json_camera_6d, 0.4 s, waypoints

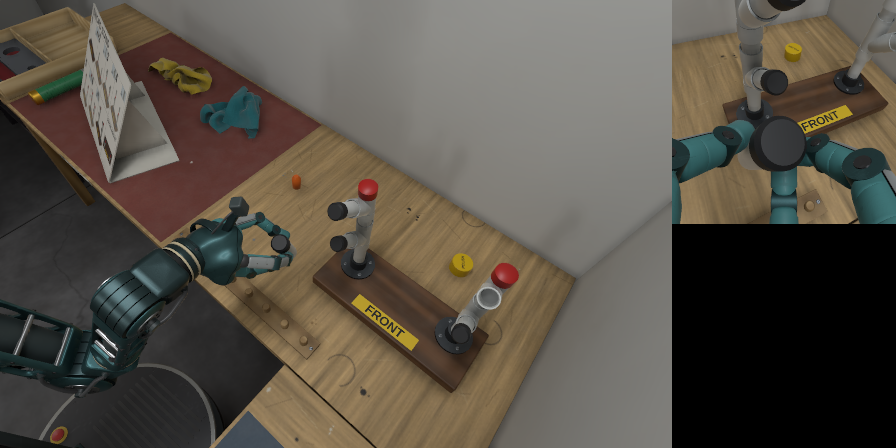R -89 52 649, 74 10 67, 10 96 -26, 16, tips 0 -32 154, 7 4 151, -8 4 152. Base. Camera 832, 6 -58 -81
{"arm": {"position": [-0.089, 0.052, 0.649], "rotation": [0.665, -0.260, -0.701, 0.103, 0.960, -0.258], "gripper": 0.016, "thumb": [0.000, -0.032, 0.154], "index": [0.007, 0.004, 0.151], "middle": [-0.008, 0.004, 0.152]}, "base": [0.000, 0.000, 0.000]}

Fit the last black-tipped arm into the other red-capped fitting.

{"arm": {"position": [0.029, 0.087, 0.559], "rotation": [0.498, 0.087, -0.863, -0.214, 0.976, -0.025], "gripper": 0.001, "thumb": [0.000, -0.005, 0.143], "index": [-0.003, -0.002, 0.145], "middle": [0.006, -0.003, 0.143]}, "base": [0.000, 0.000, 0.000]}
